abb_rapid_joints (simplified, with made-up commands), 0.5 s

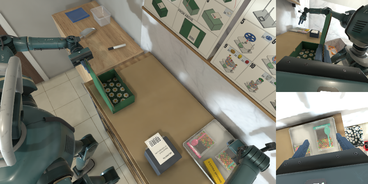R joints 105 50 -119 55 -75 56 7, 648 -472 106, 44 -3 -90, -8 -100 0, 91. L joints 63 83 -77 104 -7 73 -104, 364 240 178, -8 -99 -8, -100 9 -4, 2. Torso joints 358. Base. Camera 215 -308 815, 35 40 -85, 78 -63 2
T_ROB_R: MoveAbsJ [105.4,49.7,-119.4,55.0,-74.7,55.7,7.3], v10, fine, tool0;
T_ROB_R: g_MoveTo 91.5;
T_ROB_L: MoveAbsJ [62.8,83.2,-76.6,104.2,-7.5,73.0,-104.0], v10, fine, tool0;
T_ROB_L: g_MoveTo 2.4;
Set_torso [358.0];
Set_base [0.0,0.0,0.0];

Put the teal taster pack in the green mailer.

T_ROB_R: MoveAbsJ [98.4,47.7,-120.9,51.7,-71.6,48.6,4.9], v150, fine, tool0;
T_ROB_L: MoveAbsJ [62.8,83.2,-76.6,104.2,-7.4,73.0,-104.0], v10, fine, tool0;
T_ROB_L: g_MoveTo 0.0;
Set_base [0.0,-0.1,0.0];
